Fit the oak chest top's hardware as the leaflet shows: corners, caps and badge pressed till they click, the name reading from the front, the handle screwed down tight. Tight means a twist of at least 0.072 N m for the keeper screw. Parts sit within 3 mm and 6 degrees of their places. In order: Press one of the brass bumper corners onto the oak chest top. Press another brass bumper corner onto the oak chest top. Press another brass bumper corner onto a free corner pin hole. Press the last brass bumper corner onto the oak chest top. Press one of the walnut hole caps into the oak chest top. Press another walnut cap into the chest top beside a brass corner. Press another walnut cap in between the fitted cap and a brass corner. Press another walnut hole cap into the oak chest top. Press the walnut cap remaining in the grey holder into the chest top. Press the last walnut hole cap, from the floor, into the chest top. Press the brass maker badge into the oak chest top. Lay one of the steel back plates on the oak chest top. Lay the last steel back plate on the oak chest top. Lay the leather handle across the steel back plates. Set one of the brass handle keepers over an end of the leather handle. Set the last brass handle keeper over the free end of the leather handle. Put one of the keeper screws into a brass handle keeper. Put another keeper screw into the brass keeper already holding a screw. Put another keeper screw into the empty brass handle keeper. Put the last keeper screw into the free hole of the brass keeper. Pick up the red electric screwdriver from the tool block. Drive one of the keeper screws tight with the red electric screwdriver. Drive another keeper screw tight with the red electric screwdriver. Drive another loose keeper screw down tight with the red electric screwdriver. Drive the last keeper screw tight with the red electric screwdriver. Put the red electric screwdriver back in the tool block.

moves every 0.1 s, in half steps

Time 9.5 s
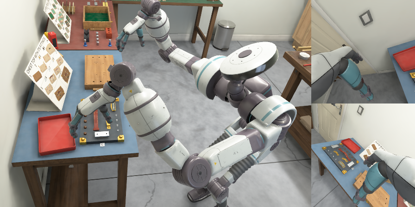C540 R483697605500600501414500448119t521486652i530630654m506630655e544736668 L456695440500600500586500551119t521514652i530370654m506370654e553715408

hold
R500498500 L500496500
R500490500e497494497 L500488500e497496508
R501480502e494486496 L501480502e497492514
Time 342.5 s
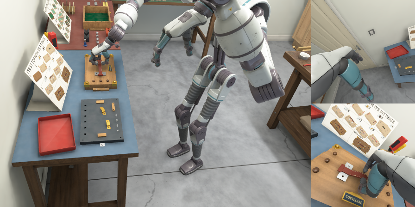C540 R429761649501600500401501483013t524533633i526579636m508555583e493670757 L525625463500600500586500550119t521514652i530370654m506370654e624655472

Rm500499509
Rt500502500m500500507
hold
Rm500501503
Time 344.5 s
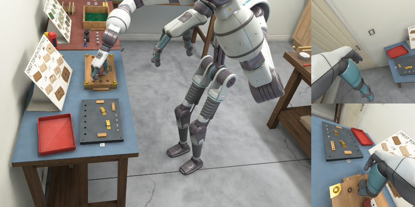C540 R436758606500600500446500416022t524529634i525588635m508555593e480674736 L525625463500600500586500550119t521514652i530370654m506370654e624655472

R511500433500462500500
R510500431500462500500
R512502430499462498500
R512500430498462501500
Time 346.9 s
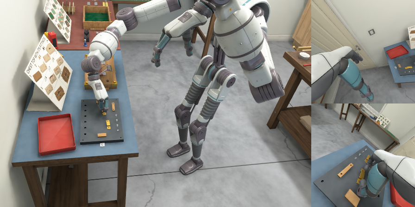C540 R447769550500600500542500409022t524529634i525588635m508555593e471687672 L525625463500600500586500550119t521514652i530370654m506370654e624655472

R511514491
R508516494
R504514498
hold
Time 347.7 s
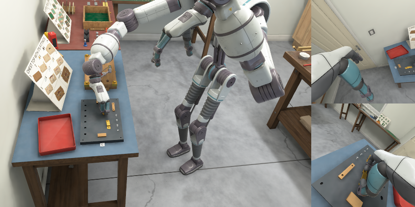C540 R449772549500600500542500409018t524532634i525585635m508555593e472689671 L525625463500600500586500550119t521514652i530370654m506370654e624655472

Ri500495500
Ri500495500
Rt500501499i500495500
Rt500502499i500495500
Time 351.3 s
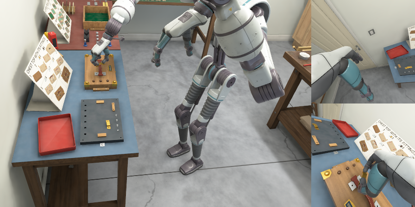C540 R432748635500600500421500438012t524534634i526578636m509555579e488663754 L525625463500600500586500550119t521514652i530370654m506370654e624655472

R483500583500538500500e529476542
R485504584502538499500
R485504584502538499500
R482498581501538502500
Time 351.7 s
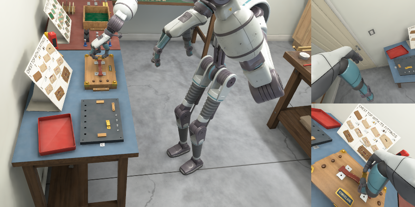C540 R428748652500600500407500463012t524534634i526578636m509555579e494658762 L525625463500600500586500550119t521514652i530370654m506370654e624655472

R485502573501536502500
R489510563502532499500
R491540547502520499500
R493568531
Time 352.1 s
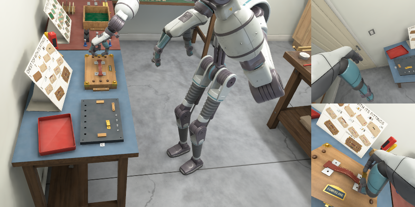C540 R426754665500600500402500481012t524534634i526578636m509555579e498656767 L525625463500600500586500550119t521514652i530370654m506370654e624655472

R496566517
R497542508
R499520503
hold
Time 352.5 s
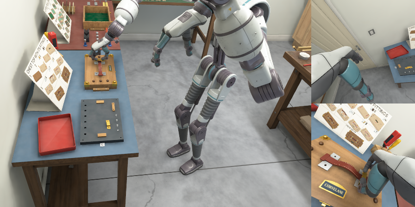C540 R426762666500600500402500481012t524534634i526578636m509555579e497660766 L525625463500600500586500550119t521514652i530370654m506370654e624655472

hold
hold
R500500500500502500500
R500502500
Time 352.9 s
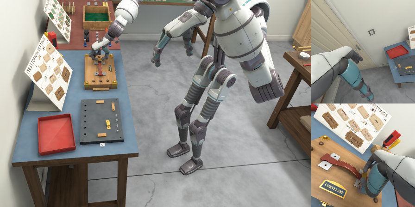C540 R426762666500600500402500482012t524534634i526578636m509555579e497660765 L525625463500600500586500550119t521514652i530370654m506370654e624655472

R499502498501502497500
R499504498
R499504498501500497500
R500506500499500498500
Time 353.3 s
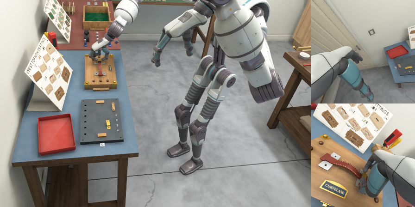C540 R426763666502600501402502482012t524534634i526578636m509555579e497661765 L525625463500600500586500550119t521514652i530370654m506370654e624655472

R500506500499502498500
R501506502
R500508500
R500508500
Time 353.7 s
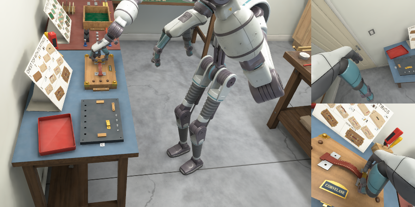C540 R426765666502600501401503483012t524534634i526578636m509555579e497661764 L525625463500600500586500550119t521514652i530370654m506370654e624655472

R500508500
hold
hold
hold
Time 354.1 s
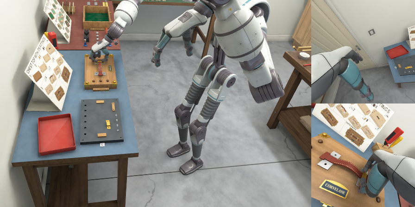C540 R426765666502600501401503483012t524534634i526578636m509555579e497662764 L525625463500600500586500550119t521514652i530370654m506370654e624655472

Rt500504498i501496498
Rt500500501i500499500
Rt500499500i500501500
hold
Rt500498500i500502500
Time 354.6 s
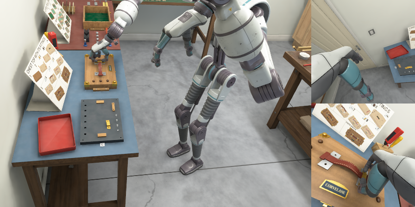C540 R426765666502600501401503483013t524534634i526579636m509555579e497662764 L525625463500600500586500550119t521514652i530370654m506370654e624655472

Rt500496500i499505500m500499505
Ri499506500m500499508
Rt500498499m500499509
Rt500500499m500500508
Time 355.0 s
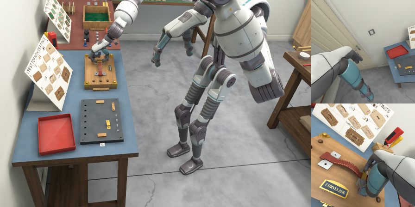C540 R426765666502600501401503483019t524530634i525585636m509554588e497662764 L525625463500600500586500550119t521514652i530370654m506370654e624655472

hold
Rm500501503
hold
R500490500t500498500i500503499m500500501
R500476500m500500501e500482504
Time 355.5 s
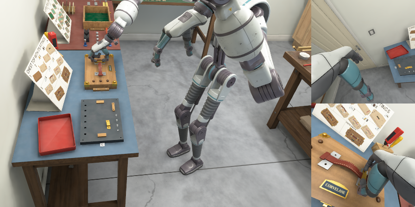C540 R426765666502600501402503483019t524530633i525586635m509554592e497661764 L525625463500600500586500550119t521514652i530370654m506370654e624655472

R503468486500494500500t500498500i500502500
R508470462500486500500
R515482433500476500500
R520492407500468500500
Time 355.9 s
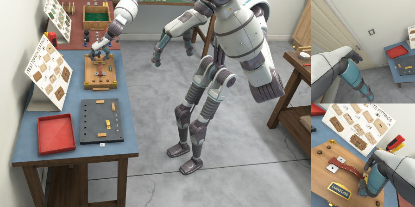C540 R428759658502600501404502474022t524529633i525588635m509554593e495660763 L525625463500600500586500550119t521514652i530370654m506370654e624655472

R522500393500464500500
R523502389498462501500
R524500390498462501500e463526444
R524500390498462501500e462522440
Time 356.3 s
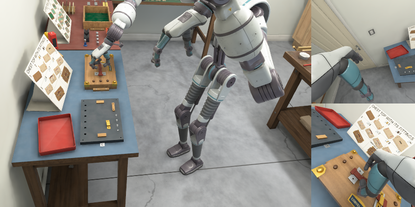C540 R433759635502600501414502448022t524529633i525588635m509554593e488667752 L525625463500600500586500550119t521514652i530370654m506370654e624655472

R524500390498464501500e463524437
R524504392499464498500e463526433
R524500390498462501500e464522430
R524498390498462501500e465518426
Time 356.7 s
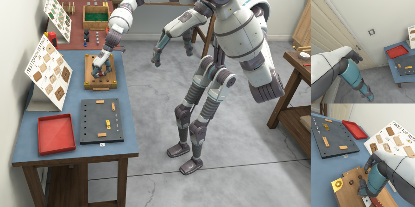C540 R437760615502600502429502429022t524529633i525588635m509554593e480672738 L525625463500600500586500550119t521514652i530370654m506370654e624655472

R525500390498462501500e465516421
R524500390498462501500e465514417
R524500390497464499500e468510414
R524500390497464499500e470506408
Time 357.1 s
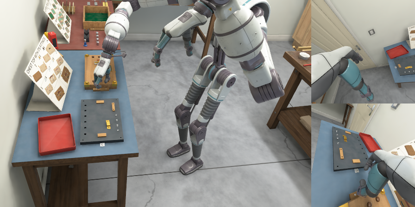C540 R443760589501600501455501411022t524529633i525588635m509554593e472675720 L525625463500600500586500550119t521514652i530370654m506370654e624655472

R524500390498462501500
R524502392500462500500
R524500392500464500500
R524498390498464501500
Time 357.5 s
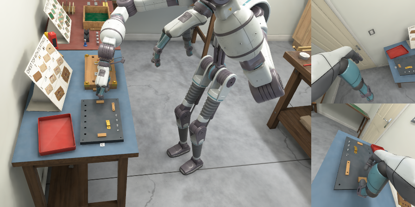C540 R448760565501600501481502402022t524529633i525588635m509554593e467676698 L525625463500600500586500550119t521514652i530370654m506370654e624655472

R525500390498462501500e491506391
R526502392498462501500e496506387
R523500395498462501500
R523500399498464501500
